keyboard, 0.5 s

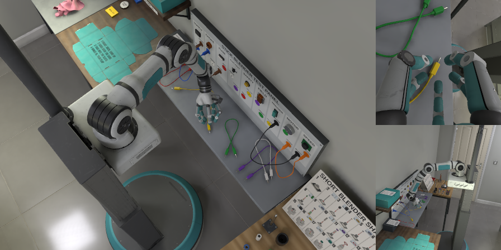R -12 1636 858, 8 73 -68, -97 21 11, 44, tips 0 -30 146, 29 -9 147, 17 23 146, -18 24 147, -29 -9 147. Base. Camera 1692, -6 89 45, 100 7 0

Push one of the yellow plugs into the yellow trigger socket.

> a1 f24 s15
